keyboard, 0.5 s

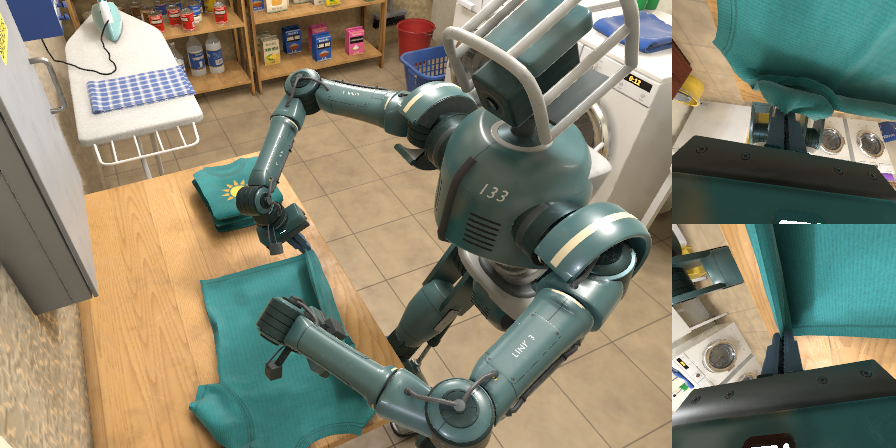R -81 879 877, 46 86 20, -83 50 -26, 4. L 15 833 542, 50 83 24, -35 -5 93, 3. Base. Camera 928, 0 68 74, 100 0 0

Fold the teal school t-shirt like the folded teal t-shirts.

R> a12 f7 s4 i2 l5 z2 L> a22 f18 s8 i1 l3 z3
